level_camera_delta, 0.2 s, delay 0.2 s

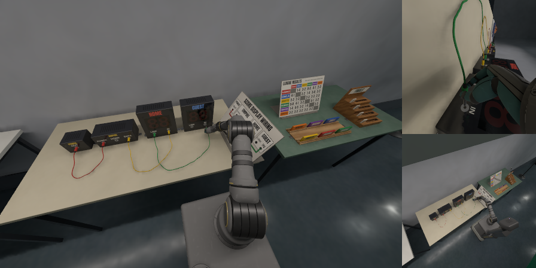R 47 708 648, -23 71 66, -95 0 -33, 3, tips 13 29 104, 13 51 105, 5 38 53. Base. Head -14 49. Camera 758, 0 76 65, 100 0 0

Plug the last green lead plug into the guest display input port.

R499500510499497500497t501508498i501492498m500500500 B500500500 E501500
